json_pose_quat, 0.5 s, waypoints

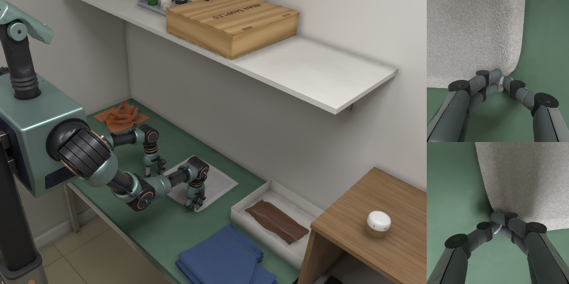R 559 -126 24, 5 12 -99, 100 0 5, 0, tips 0 -5 146, 12 -1 144, -12 8 147. L 562 125 24, 6 -11 -99, -100 0 -6, 1, tips 0 14 146, 12 -3 147, -12 -6 146. Base. Camera -298 -1027 1243, 59 56 -58, 71 -71 4
{"right": {"position": [0.559, -0.126, 0.024], "rotation": [0.023, -0.706, -0.705, -0.060], "gripper": 0.000, "thumb": [0.000, -0.005, 0.146], "index": [0.012, -0.001, 0.144], "middle": [-0.012, 0.008, 0.147]}, "left": {"position": [0.562, 0.125, 0.024], "rotation": [0.021, 0.706, -0.706, 0.061], "gripper": 0.001, "thumb": [0.000, 0.014, 0.146], "index": [0.012, -0.003, 0.147], "middle": [-0.012, -0.006, 0.146]}, "base": [0.000, 0.000, 0.000]}

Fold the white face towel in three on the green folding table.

{"right": {"position": [0.573, -0.127, 0.048], "thumb": [0.000, 0.012, 0.136], "index": [0.012, -0.008, 0.140], "middle": [-0.012, -0.008, 0.140]}, "left": {"position": [0.575, 0.126, 0.047], "gripper": 0.000, "thumb": [0.000, -0.005, 0.137], "index": [0.012, 0.011, 0.140], "middle": [-0.012, 0.007, 0.140]}}
